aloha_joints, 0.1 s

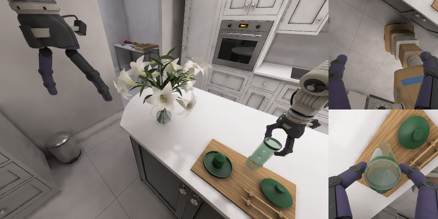R joints 110 28 -125 62 -76 27 -63, 488 -362 201, 0 0 -100, -100 -8 0, 54, tips 0 -36 146, 0 34 147. L joints 167 18 -135 95 -84 67 -131, 312 265 479, 0 0 -100, 0 -100 0, 126, tips 0 75 146, 0 -74 147. Torso joints 650. Base. Camera 101 16 623, 78 15 -61, 19 -98 0
[2.907, 0.321, -2.363, 1.663, -1.470, 1.175, -2.281, 1.00, 0.000, 0.075, 0.146, 0.000, -0.074, 0.147, 1.924, 0.488, -2.181, 1.085, -1.321, 0.473, -1.092, 0.43, 0.000, -0.036, 0.146, 0.000, 0.034, 0.147, 0.650, 0.000, 0.000, 0.000]

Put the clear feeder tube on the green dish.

[2.907, 0.322, -2.362, 1.664, -1.470, 1.174, -2.281, 1.00, 0.000, 0.075, 0.146, 0.000, -0.074, 0.147, 1.946, 0.474, -2.182, 1.093, -1.337, 0.480, -1.106, 0.30, 0.000, -0.022, 0.144, 0.000, 0.013, 0.142, 0.650, 0.000, 0.000, 0.000]
